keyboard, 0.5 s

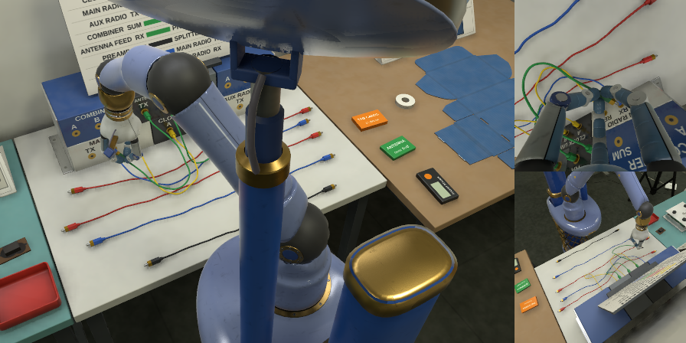R -303 905 889, -9 99 7, -82 -11 57, 5, tips 0 -9 144, 10 3 145, -10 4 145. Base. Camera 1024, 1 73 68, 100 -2 0

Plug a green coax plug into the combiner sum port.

> a11 r11 w56 k1 e19 l1 x5 thumb 0 2 -1 index -2 -1 -1 middle 3 -2 -2
